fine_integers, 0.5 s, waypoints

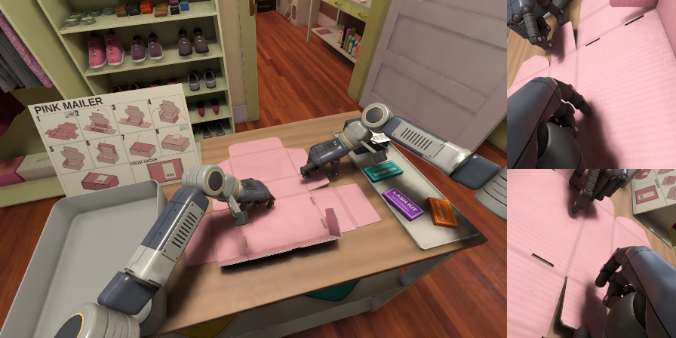R 593 -68 23, 2 11 -99, 5 99 11, 32, tips 17 13 109, 16 77 108, 6 44 75, -10 40 66, -22 39 60. L 511 138 16, 1 0 -100, -38 92 0, 48, tips 15 -3 124, 15 -88 124, 6 -44 74, -10 -40 66, -22 -39 60. Base. Camera 154 184 584, 68 -8 -73, -17 -98 -5
59324,-6816,2322,859,31227,1764,3246,1673,1280,10867,1614,7669,10785,591,4383,7458,-1004,3998,6569,-2152,3899,5972,51078,13824,1570,-6098,30763,16,4850,1484,-252,12355,1495,-8810,12377,594,-4395,7433,-1008,-4040,6622,-2153,-3945,5962,0,0,0

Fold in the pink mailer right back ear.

59257,1007,5111,793,31267,2185,2309,1489,2145,10375,1620,7737,10754,592,4381,7465,-1012,3982,6591,-2105,3971,5941,50909,14040,-780,-5981,30882,-19,3230,1369,-1340,12443,1558,-9482,12434,595,-4396,7442,-1010,-4040,6623,-2128,-3947,5972,-11,40,27
